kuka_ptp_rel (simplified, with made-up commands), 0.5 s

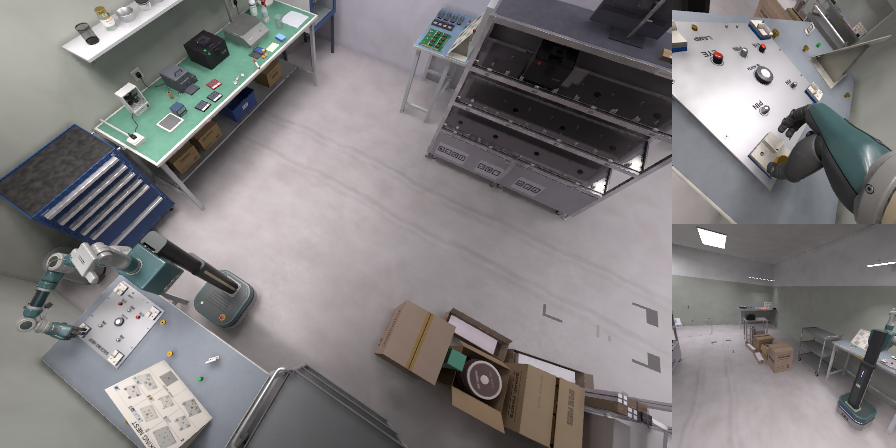R joints 71 57 -80 73 120 -83 -96, 523 -278 914, 1 2 -100, -27 96 1, 50, tips 16 11 125, 24 76 125, 6 77 125, -10 41 65, -21 39 60. Torso joints 723. Base. Camera -135 1008 2585, -36 -21 -91, -52 85 1

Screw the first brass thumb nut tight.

PTP_REL {A1 1.47, A2 -1.80, A3 -2.04, A4 -0.47, A5 0.65, A6 1.22, A7 0.97}
GRIP(38.3)
SET_thumb({thumb_x -1.9, thumb_y 3.9, thumb_z -0.4})
